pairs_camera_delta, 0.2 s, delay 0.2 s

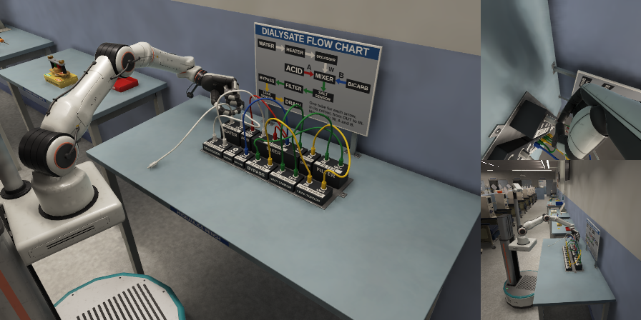R -29 -180 1523, 29 82 -49, 94 -16 30, 0, tips 26 56 155, 27 74 156, 10 64 89, -14 61 79, -31 59 72. Base. Camera 836, -5 -82 -57

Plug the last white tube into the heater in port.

position x=-1 y=+17 z=+7 rotation rx=-0.6 ry=+0.0 rz=+0.2 grip=+1 thumb thumb_x=+1 thumb_y=+19 thumb_z=-11 index index_x=+4 index_y=-17 index_z=-11 ring ring_x=+0 ring_y=+0 ring_z=+0 little little_x=+1 little_y=+0 little_z=+1 | base forward=+0 left=+0 turn_left=+0.0
